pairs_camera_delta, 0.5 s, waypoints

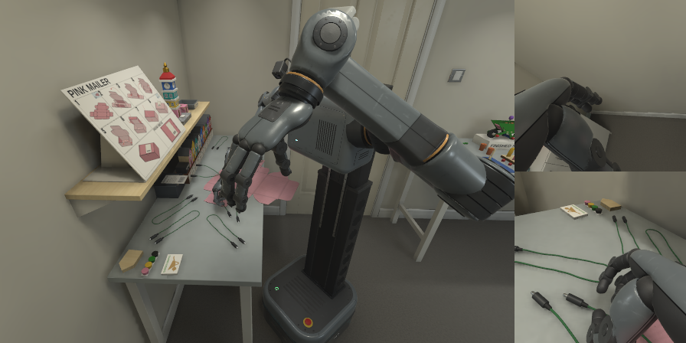R -139 147 1139, 28 95 13, -87 31 -39, 11, tips 17 27 108, 26 66 109, 6 44 75, -13 40 67. L 3 15 407, 0 86 51, 79 -31 53, 96, tips 17 13 122, 29 -106 123, 6 -107 125, -18 -107 121. Base. Camera 743, 0 -86 -51

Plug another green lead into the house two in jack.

R: position x=+8 y=+48 z=-7 rotation rx=+0.0 ry=+1.5 rz=+0.8 thumb thumb_x=+0 thumb_y=+0 thumb_z=+0 index index_x=+0 index_y=-1 index_z=+0 middle middle_x=+0 middle_y=+0 middle_z=+0 ring ring_x=+0 ring_y=+0 ring_z=+0 | L: position x=+0 y=+0 z=+0
